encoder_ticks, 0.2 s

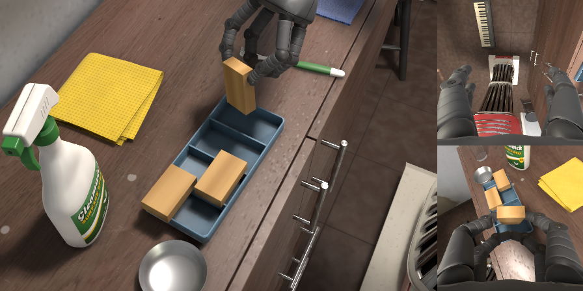R joints 79 129 -94 137 -120 35 -38, 314 -554 122, 66 -14 -74, -39 -90 -18, 38, tips 18 -25 146, 18 29 146, -18 5 139, -18 -5 139. L joints 114 1 -86 77 -71 99 -12, 462 -90 292, 0 0 -100, 0 -100 0, 126, tips 18 74 147, 18 -74 147, -18 -74 147, -18 74 147. Torso joints 420. Camera 776 -354 675, -49 -27 -83, -46 89 -2
2950,3514,980,3609,683,2447,1613,38,18,-25,146,18,29,146,-18,5,139,-18,-5,139,3342,2061,1072,2929,1237,3169,1917,126,18,74,147,18,-74,147,-18,-74,147,-18,74,147,420

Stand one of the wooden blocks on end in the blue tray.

2936,3491,972,3618,625,2488,1615,23,18,12,127,18,-23,117,-18,-20,124,-18,20,124,3342,2061,1072,2929,1237,3169,1917,126,18,74,147,18,-74,147,-18,-74,147,-18,74,147,420
